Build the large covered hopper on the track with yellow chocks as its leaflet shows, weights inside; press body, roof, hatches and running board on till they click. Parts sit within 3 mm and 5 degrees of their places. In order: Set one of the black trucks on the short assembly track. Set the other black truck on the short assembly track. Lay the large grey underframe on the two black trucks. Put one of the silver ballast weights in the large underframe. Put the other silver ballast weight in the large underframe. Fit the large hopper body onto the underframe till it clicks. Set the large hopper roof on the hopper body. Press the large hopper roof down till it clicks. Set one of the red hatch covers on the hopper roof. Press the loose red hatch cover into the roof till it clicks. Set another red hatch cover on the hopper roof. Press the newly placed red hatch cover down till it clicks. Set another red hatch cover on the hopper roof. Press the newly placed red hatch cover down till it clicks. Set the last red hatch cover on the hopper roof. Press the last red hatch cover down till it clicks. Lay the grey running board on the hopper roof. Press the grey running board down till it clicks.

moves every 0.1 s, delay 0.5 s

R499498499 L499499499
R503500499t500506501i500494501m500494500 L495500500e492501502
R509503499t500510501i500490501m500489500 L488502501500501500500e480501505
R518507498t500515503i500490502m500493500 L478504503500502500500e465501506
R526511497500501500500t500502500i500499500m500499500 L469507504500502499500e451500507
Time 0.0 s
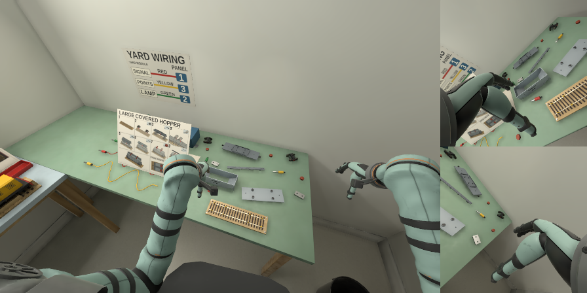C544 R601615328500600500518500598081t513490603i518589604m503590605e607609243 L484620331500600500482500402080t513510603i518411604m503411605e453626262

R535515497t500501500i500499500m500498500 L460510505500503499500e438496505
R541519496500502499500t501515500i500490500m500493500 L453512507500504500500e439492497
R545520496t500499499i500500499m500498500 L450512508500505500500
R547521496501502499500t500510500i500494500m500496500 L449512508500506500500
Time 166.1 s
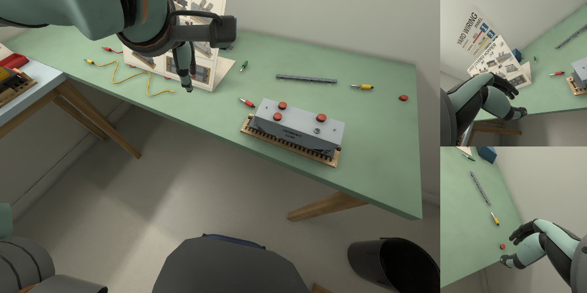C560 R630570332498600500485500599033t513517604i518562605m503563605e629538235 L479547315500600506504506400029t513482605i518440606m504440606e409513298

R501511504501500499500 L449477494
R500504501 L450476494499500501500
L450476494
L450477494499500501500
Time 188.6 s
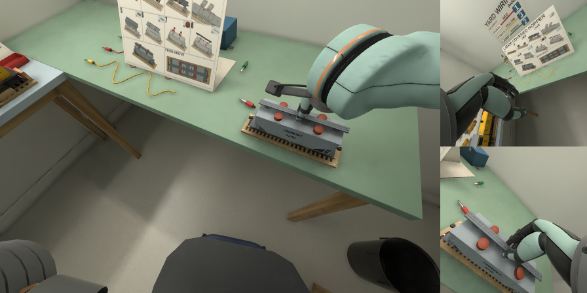C560 R541573315498600505549497587009t514526605i519547606m503549605e603524273 L404513307500600500503500400029t513482605i518440606m504440606e371517238

R501500499
hold
R500500499
R500500499
hold
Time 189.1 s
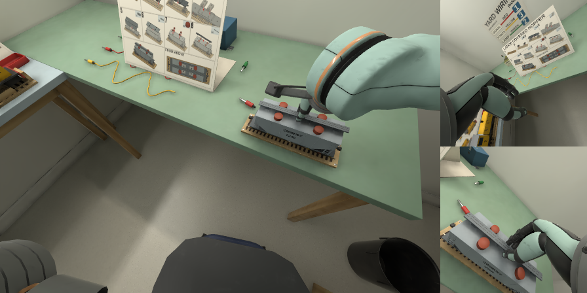C560 R541573315498600505549497587009t513526605i519547606m504549605e603524273 L404513307500600500503500400029t513482605i518440606m504440606e371517238

hold
Rt501508498i499494498m500499499
Rt500499500i500499500m500499500
R501498498i500501500m500501500
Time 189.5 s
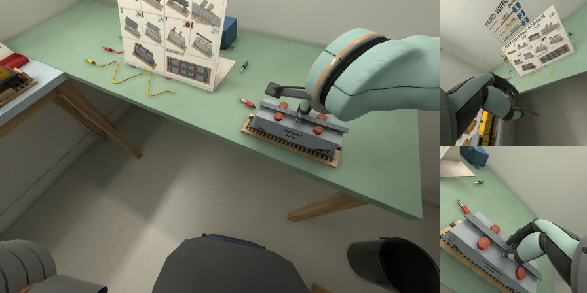C560 R541574315498600505549497587009t513526605i519547606m504549605e603525273 L404513307500600500503500400029t513482605i518440606m504440606e371517238

R500498497t500499500i500502500m500502500
R500497497t500498500m500503500
Rt500497500i500502500m500503500
R500495498t500494499i500511498m500508500
R501493499t500497499m500506500
R504492503i499507498m500503500
R507493506i499501500
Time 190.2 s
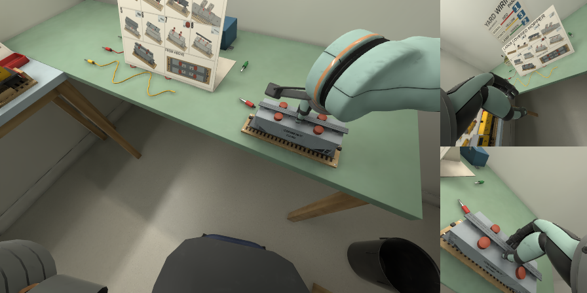C560 R541574314498600505549497587013t513525605i519550607m504551605e603524273 L404513307500600500503500400029t513482605i518440606m504440606e371517238

R508496508
R508499508
R505501504t500501500i500499500
R501502500i500499500
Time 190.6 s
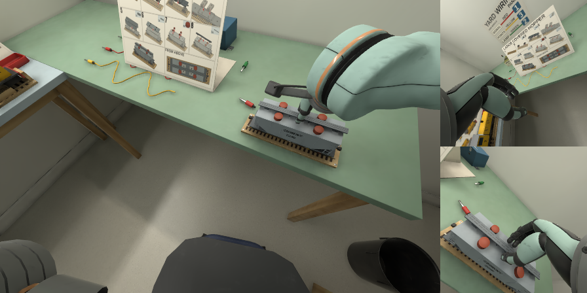C560 R541572314498600505549497587024t513520605i519557605m504557605e603523273 L404513307500600500503500400029t513482605i518440606m504440606e371517238

R500503499
R501504499
R501506499
R501507499
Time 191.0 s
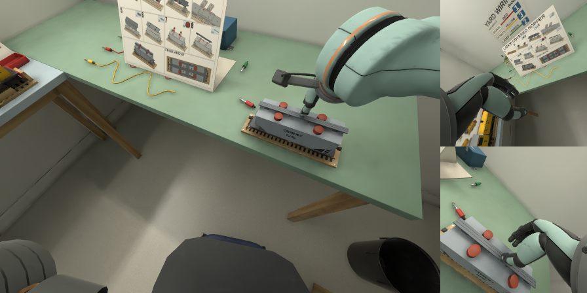C560 R544571318498600504549497587025t513520604i518559605m504557605e605524272 L404513307500600500503500400029t513482605i518440606m504440606e371517238

R501508500t500499501
hold
Rt500498501
hold
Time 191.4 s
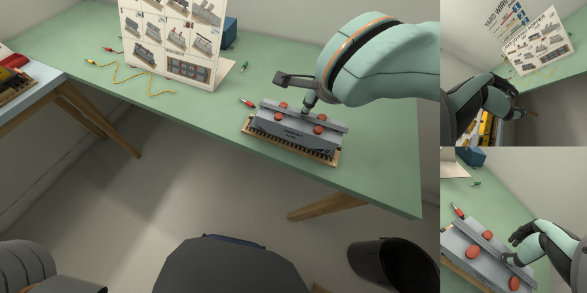C560 R544572318497600505549497587023t513521604i518558605m504557605e605525272 L404513307500600500503500400029t513482605i518440606m504440606e371517238

R502505500
R502502499t500497501
R501498499
R501495499
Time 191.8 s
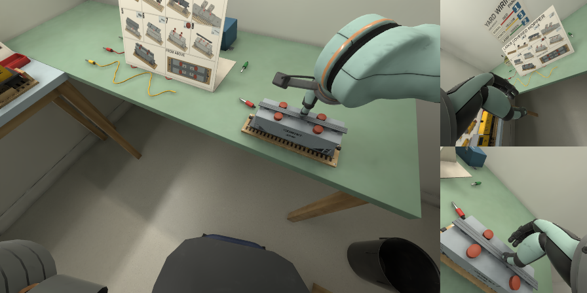C560 R544573319497600504549498587023t513522604i518558605m504557605e606526273 L404513307500600500503500400029t513482605i518440606m504440606e371517239

R500494498
Rt500501500
hold
hold
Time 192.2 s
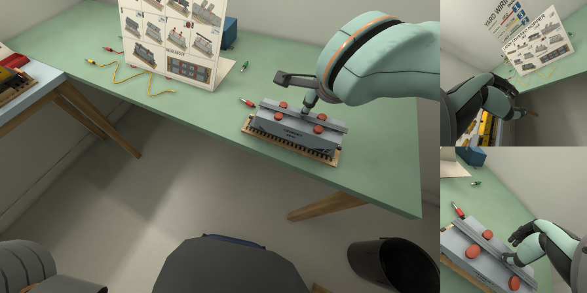C560 R544572318497600504549498587024t513521604i518558605m504557605e605525272 L404513307500600500503500400029t513482605i518440606m504440606e371517238

R501492499t500498500i500503500m500503501
R501483498t500493500i500508500m500509501
R498473492t500487500i500513500m500514500
R495466486t500483500i500516500m500517500
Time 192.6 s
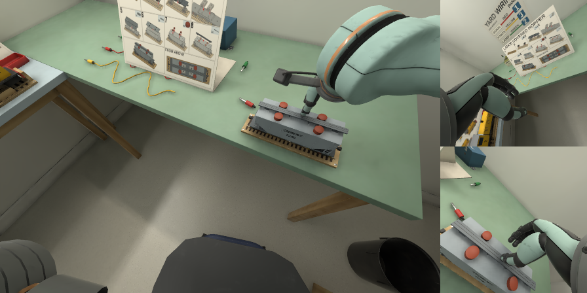C560 R544571318497600505549497587025t513520605i518558605m504557605e605524272 L404513307500600500503500400029t513482605i518440606m504440606e371517238

R492463480t500483500i500516500m500516500e496476493
R491463477
R492468479
R494473482
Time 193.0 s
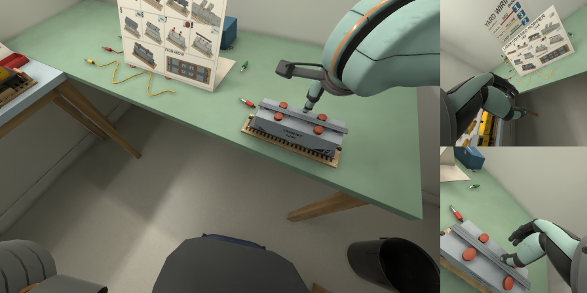C560 R544566317498600505549497587033t513517605i518562606m504562606e605522271 L404513307500600500503500400029t513482605i518440606m504440606e371517238

R496480486
R497487491
R499493495
hold
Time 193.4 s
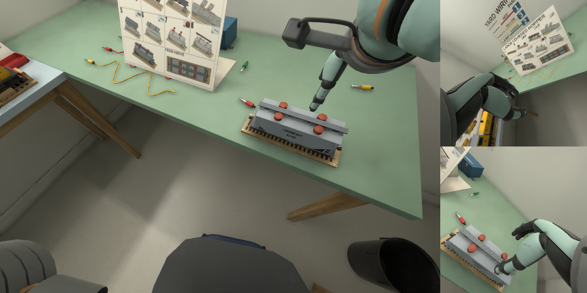C560 R540551309497600505549497587069t513499605i518580606m504580606e603510267 L404513307500600500503500400029t513482605i518440606m504440606e371517238

hold
hold
hold
hold
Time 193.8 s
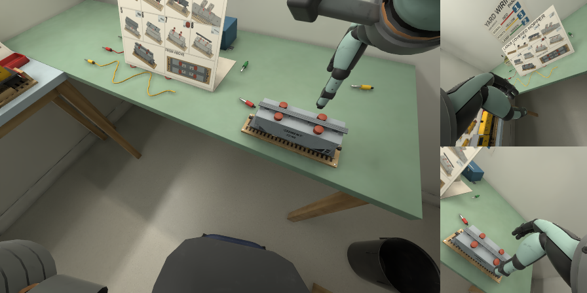C560 R538543304498600505549497587070t513497605i518580606m504581606e601502264 L404513307500600500503500400029t513482605i518440606m504440606e371517238

hold
hold
hold
hold
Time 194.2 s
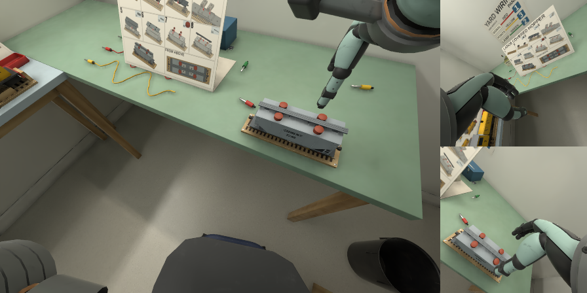C560 R539543304498600505549497587070t513497605i518580606m504581606e601502264 L404513307500600500503500400029t513482605i518440606m504440606e371517238

hold
hold
hold
hold
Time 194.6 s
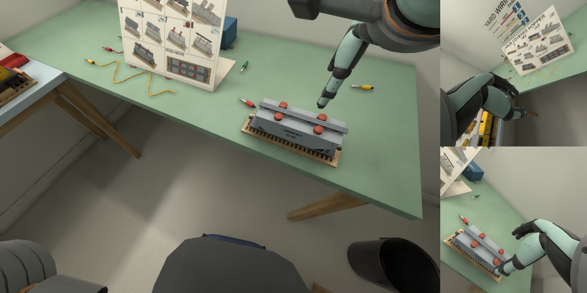C560 R539543304498600505549497587070t513497605i518580606m504581606e601502264 L404513307500600500503500400029t513482605i518440606m504440606e371517238

done
